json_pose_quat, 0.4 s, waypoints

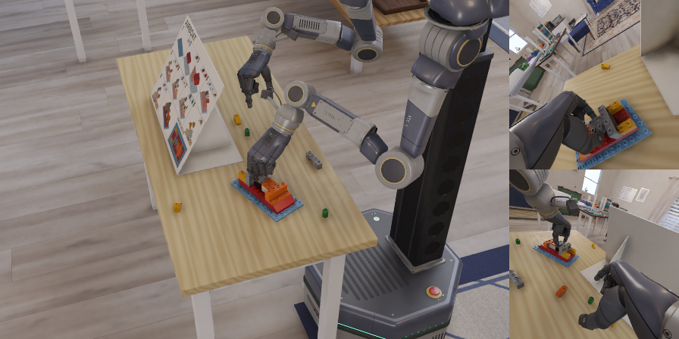R 337 -272 112, 0 38 -92, 89 42 18, 49, tips 15 3 124, 15 90 125, 6 44 75, -10 40 66, -21 39 60. L 434 -13 65, 0 -1 -100, -95 -31 0, 15, tips 15 -26 123, 15 -67 125, 6 -45 62, -10 -43 56, -22 -42 51. Base. Camera 861 1093 1111, -26 -71 -66, -93 36 -2
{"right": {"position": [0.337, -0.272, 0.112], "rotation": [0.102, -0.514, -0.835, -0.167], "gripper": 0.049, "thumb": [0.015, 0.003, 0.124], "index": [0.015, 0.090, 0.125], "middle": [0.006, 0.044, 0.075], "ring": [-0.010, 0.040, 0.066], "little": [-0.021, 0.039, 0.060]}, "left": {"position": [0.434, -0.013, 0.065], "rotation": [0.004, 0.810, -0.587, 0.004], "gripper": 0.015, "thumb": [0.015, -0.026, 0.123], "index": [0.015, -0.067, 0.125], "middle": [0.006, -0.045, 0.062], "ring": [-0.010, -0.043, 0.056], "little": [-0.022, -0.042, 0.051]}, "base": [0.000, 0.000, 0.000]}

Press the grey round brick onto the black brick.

{"right": {"position": [0.338, -0.271, 0.111], "thumb": [0.015, 0.003, 0.125], "ring": [-0.010, 0.041, 0.067]}, "left": {"position": [0.434, -0.012, 0.065], "rotation": [0.004, 0.810, -0.587, 0.000], "gripper": 0.020, "thumb": [0.015, -0.022, 0.123], "index": [0.015, -0.070, 0.125], "little": [-0.021, -0.041, 0.051]}}
